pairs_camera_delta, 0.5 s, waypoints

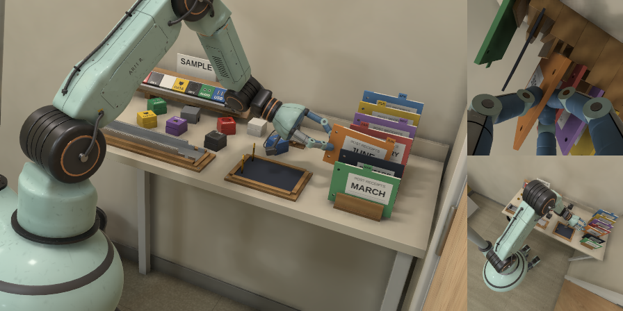R 234 -28 1273, 84 52 -16, 42 -43 80, 1, tips 0 -11 146, 5 5 145, -5 5 146. Base. Camera 698, 7 -87 -49

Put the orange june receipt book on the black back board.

position x=-101 y=-41 z=+20 rotation rx=-11.1 ry=-5.2 rz=+4.0 grip=+31 thumb thumb_x=+0 thumb_y=+27 thumb_z=-18 index index_x=-29 index_y=-19 index_z=-27 middle middle_x=+29 middle_y=-19 middle_z=-28 | base forward=+0 left=+0 turn_left=+0.0
